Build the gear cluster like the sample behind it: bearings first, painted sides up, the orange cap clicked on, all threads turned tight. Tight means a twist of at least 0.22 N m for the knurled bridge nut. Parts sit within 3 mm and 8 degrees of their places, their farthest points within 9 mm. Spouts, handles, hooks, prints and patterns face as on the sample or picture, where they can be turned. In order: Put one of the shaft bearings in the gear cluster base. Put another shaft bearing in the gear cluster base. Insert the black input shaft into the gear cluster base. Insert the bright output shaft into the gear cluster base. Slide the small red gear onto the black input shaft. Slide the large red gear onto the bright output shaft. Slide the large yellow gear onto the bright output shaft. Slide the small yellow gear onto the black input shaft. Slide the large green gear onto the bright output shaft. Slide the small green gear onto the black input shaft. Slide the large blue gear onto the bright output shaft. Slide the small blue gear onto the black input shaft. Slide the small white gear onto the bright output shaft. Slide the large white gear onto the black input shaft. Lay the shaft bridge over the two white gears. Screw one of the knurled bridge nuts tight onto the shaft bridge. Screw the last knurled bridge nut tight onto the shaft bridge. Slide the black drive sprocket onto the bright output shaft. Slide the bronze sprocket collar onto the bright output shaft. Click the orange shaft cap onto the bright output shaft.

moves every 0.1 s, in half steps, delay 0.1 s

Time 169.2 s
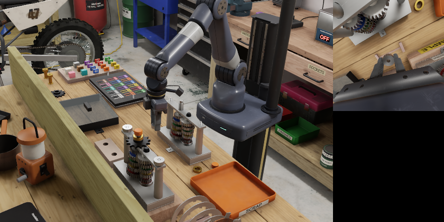C529 R501711592501600499540499408031e549610649

R597452484500470500500
R596452486501468498500
R594454485499470497500
R590458485499472497500
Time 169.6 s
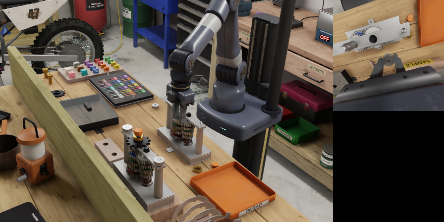C529 R524700587501600500562499421031e560605655

R576476487500476500500
R552498492500482500500
R526508496
R506508501
